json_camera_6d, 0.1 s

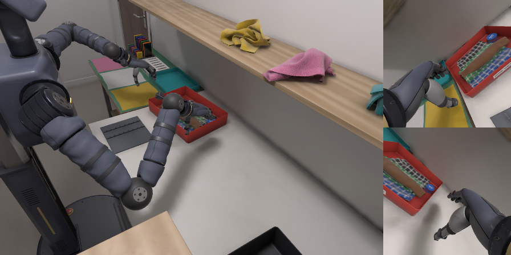R 22 -15 1030, 12 68 72, 68 -58 44, 96, tips 15 -12 123, 21 106 124, 4 106 125, -13 107 122, -28 104 102. L -234 -240 1271, 14 72 68, -88 41 -26, 73, tips 15 -3 125, 21 -91 125, 4 -91 125, -13 -91 122, -27 -91 109. Base. Camera 1588, 1 -78 -62
{"right": {"position": [0.022, -0.015, 1.030], "rotation": [-0.723, -0.438, 0.534, 0.681, -0.584, 0.442], "gripper": 0.096, "thumb": [0.015, -0.012, 0.123], "index": [0.021, 0.106, 0.124], "middle": [0.004, 0.106, 0.125], "ring": [-0.013, 0.107, 0.122], "little": [-0.028, 0.104, 0.102]}, "left": {"position": [-0.234, -0.240, 1.271], "rotation": [0.462, 0.558, -0.689, -0.876, 0.406, -0.259], "gripper": 0.073, "thumb": [0.015, -0.003, 0.125], "index": [0.021, -0.091, 0.125], "middle": [0.004, -0.091, 0.125], "ring": [-0.013, -0.091, 0.122], "little": [-0.027, -0.091, 0.109]}, "base": [0.000, 0.000, 0.000]}

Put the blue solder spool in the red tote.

{"right": {"position": [0.010, 0.000, 1.010], "rotation": [-0.699, -0.447, 0.558, 0.703, -0.573, 0.421], "gripper": 0.096, "thumb": [0.015, -0.013, 0.122], "index": [0.021, 0.106, 0.124], "middle": [0.004, 0.107, 0.125], "ring": [-0.013, 0.106, 0.122], "little": [-0.028, 0.104, 0.102]}, "left": {"position": [-0.234, -0.240, 1.271], "rotation": [0.463, 0.558, -0.689, -0.876, 0.406, -0.259], "gripper": 0.073, "thumb": [0.015, -0.003, 0.125], "index": [0.021, -0.091, 0.125], "middle": [0.004, -0.091, 0.125], "ring": [-0.013, -0.091, 0.121], "little": [-0.027, -0.093, 0.107]}, "base": [0.000, 0.000, 0.000]}
